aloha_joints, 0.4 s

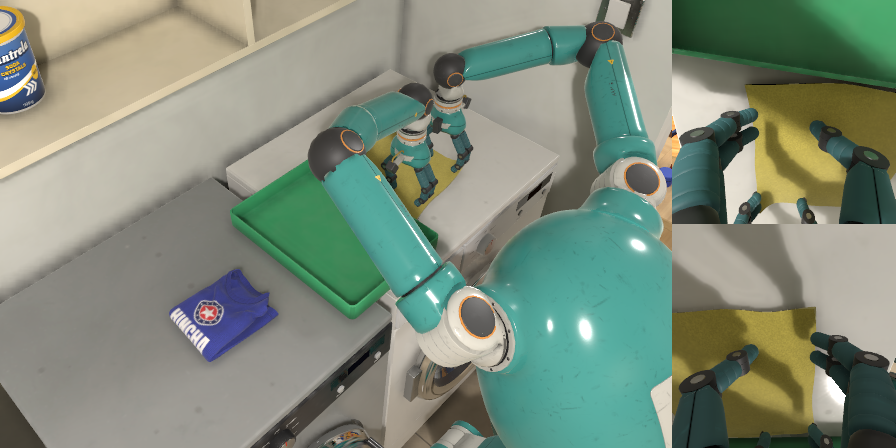R joints 141 72 -102 107 111 -82 -132, 498 -195 37, -3 -4 -100, -98 -17 4, 57, tips 0 -37 146, 12 37 147, -12 37 147. L joints 148 36 -102 91 -58 73 86, 471 -50 41, -1 0 -100, 98 18 -1, 57, tips 0 38 145, 12 -36 147, -12 -36 147. Torso joints 336. Base. Camera -213 726 1003, 53 -44 -72, -65 -76 -1
[2.586, 0.627, -1.785, 1.580, -1.021, 1.277, 1.509, 0.45, 0.000, 0.038, 0.145, 0.012, -0.036, 0.147, -0.012, -0.036, 0.147, 2.457, 1.261, -1.786, 1.860, 1.940, -1.426, -2.298, 0.46, 0.000, -0.037, 0.146, 0.012, 0.037, 0.147, -0.012, 0.037, 0.147, 0.336, 0.000, 0.000, 0.000]

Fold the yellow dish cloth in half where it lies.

[2.568, 0.621, -1.795, 1.589, -1.039, 1.253, 1.517, 0.46, 0.000, 0.038, 0.145, 0.012, -0.037, 0.147, -0.012, -0.037, 0.147, 2.436, 1.257, -1.789, 1.865, 1.923, -1.407, -2.294, 0.46, 0.000, -0.038, 0.146, 0.012, 0.037, 0.147, -0.012, 0.037, 0.147, 0.336, 0.000, 0.000, 0.000]
